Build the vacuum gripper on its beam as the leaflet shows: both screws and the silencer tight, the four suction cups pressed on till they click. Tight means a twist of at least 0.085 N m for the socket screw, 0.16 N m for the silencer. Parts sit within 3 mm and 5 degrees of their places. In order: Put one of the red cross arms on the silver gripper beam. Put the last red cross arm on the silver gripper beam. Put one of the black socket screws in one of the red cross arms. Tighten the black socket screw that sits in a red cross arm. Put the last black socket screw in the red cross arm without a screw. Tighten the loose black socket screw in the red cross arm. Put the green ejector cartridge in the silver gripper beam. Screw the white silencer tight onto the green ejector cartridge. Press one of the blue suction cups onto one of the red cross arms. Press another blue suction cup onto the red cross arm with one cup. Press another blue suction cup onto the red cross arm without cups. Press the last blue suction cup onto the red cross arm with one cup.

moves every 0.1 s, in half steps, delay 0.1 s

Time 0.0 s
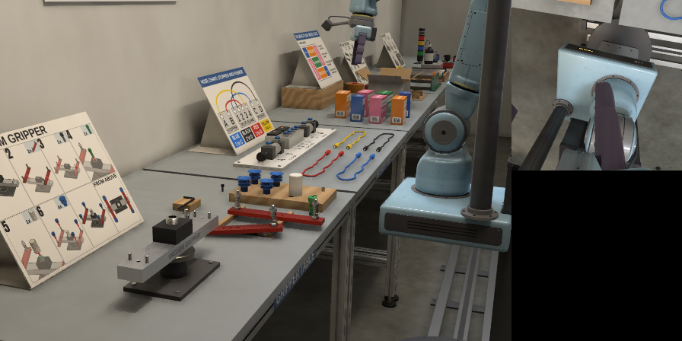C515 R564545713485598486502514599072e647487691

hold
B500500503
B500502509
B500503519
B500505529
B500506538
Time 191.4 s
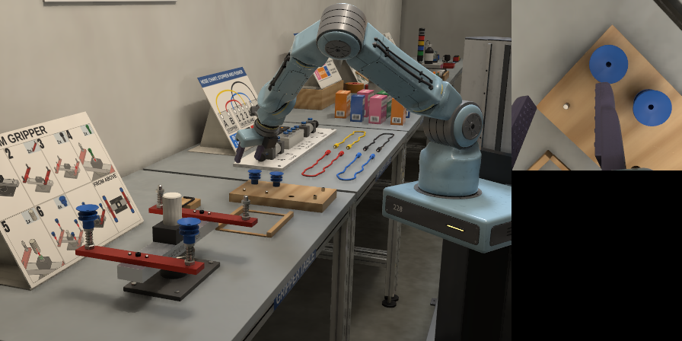C515 R498611706473587540583500555054e543520627

R516508528503508500500e490504517
Re498502504
R500500500500500500500
hold
R497502500
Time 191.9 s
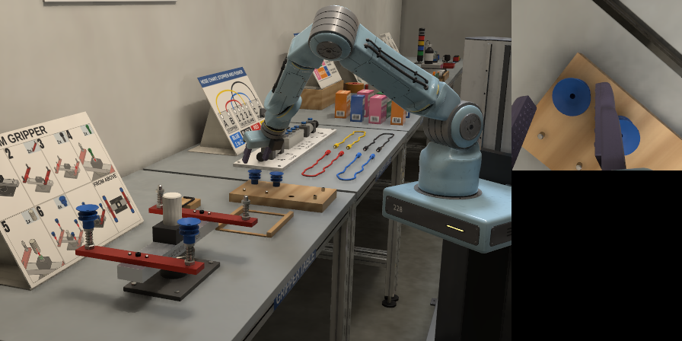C515 R502613714475587543587500550054e540520632

R492516496
R488530494497500500500
R491532494
R496524498
R498522497
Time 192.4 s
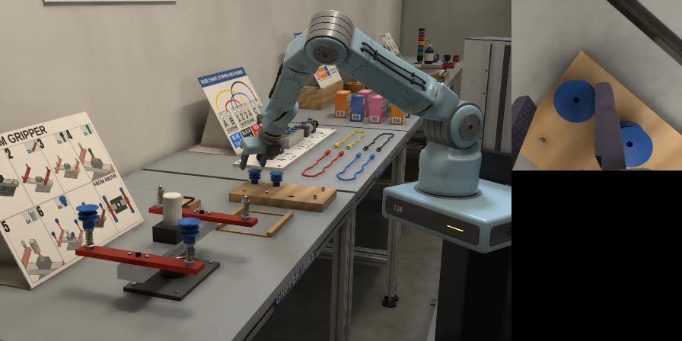C515 R500618713475587542587501550054e538524632

R499524498
R499522498
R499520498500498500460
R496512498500500500460
R496504498500500500460
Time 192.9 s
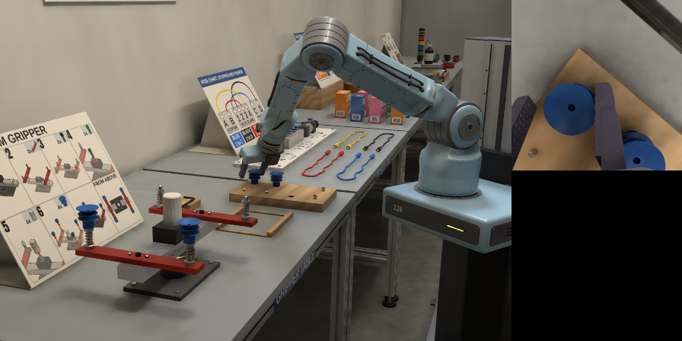C515 R500624712475587542586501550051e535527633

R497500500500500500460
hold
hold
R500480500
R500458500
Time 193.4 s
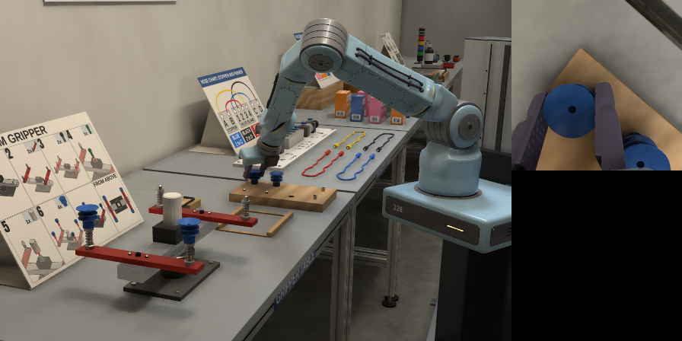C515 R499624712476587542587500550037e536526633

R499450496
R493454488500498500500
R477458470500492500500
R463458448500486500500
R448458424501482502500
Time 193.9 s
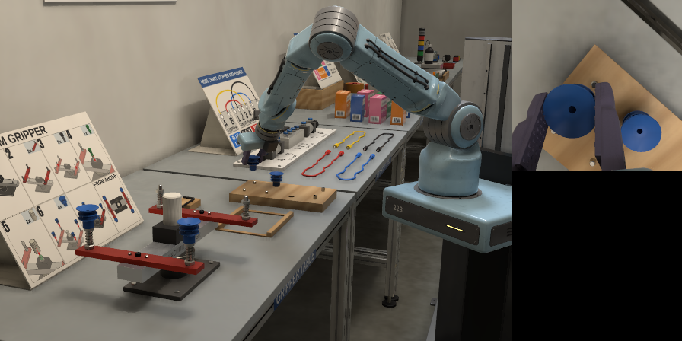C515 R497613709474587541585501552037e541521630

R438458407501480502500
R438460397500478500500
R441464394500476500500
R444470392500476500500
R445476386500476500500
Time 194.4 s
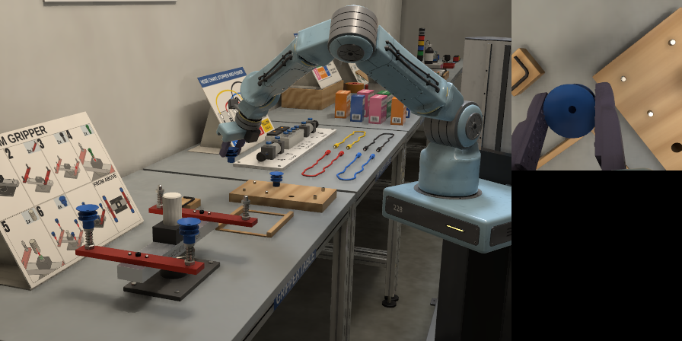C515 R480601681465587534572501570037e551521611

R449478386501476502500
R451478387500476503500
R449478386498478501500
R451478384500478500500
R453480383500476500500
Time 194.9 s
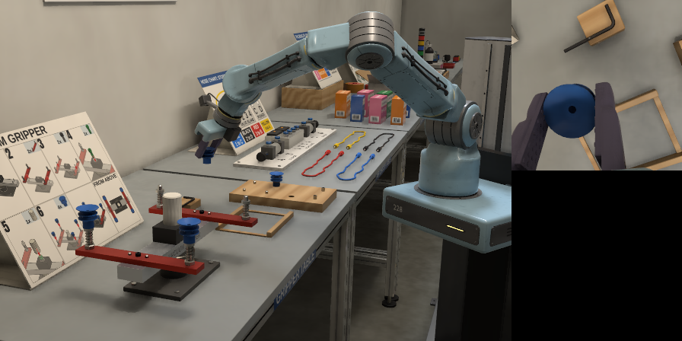C515 R467595653458587527556502583037e556524603

R457484385500476500500
R461488382500476500500
R466492378500476500500
R471496382498478501500
R474500385498478501500
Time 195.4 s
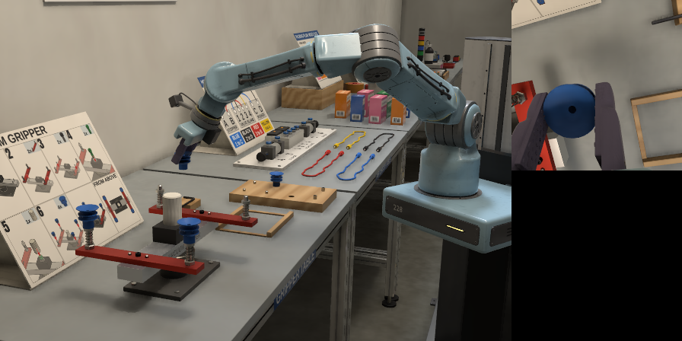C515 R455591617453587516534501594037e558531595

R482500409500482500500
R486500438500488500500
R493500468
R498500491498498501500
R500500500
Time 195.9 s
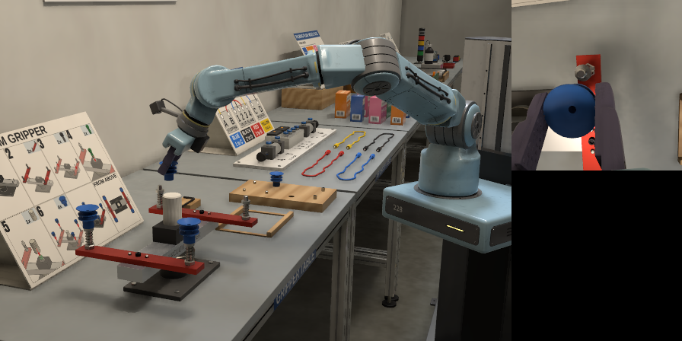C515 R451591598451587510523501597037e557535594

hold
R497502502
R485502506502500499500
R473506510
R474510509502500499500
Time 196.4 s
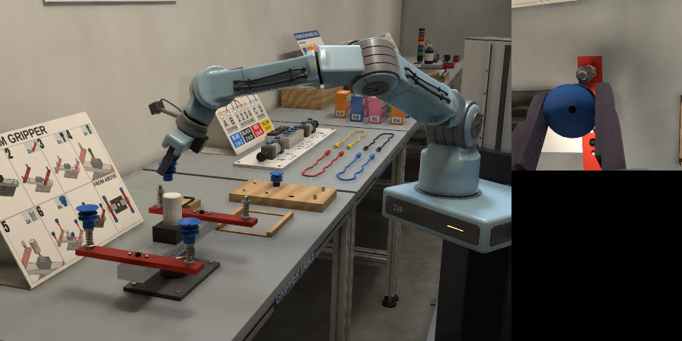C515 R450591599451587510523501597037e555536595

R484510505
R493508500
R497506502
R498502501
R500502500
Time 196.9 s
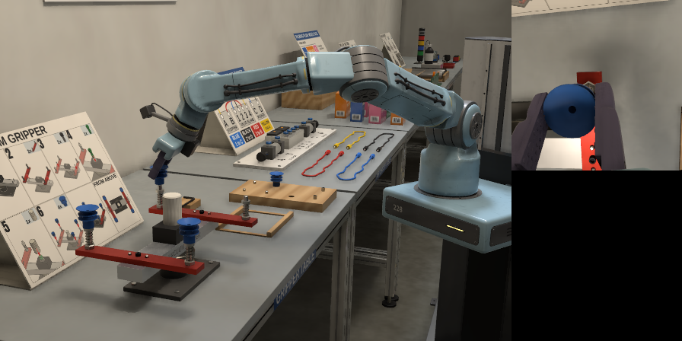C515 R446594601452587511523501597037e551539597

hold
hold
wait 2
R502502499
R502506499
R502508499
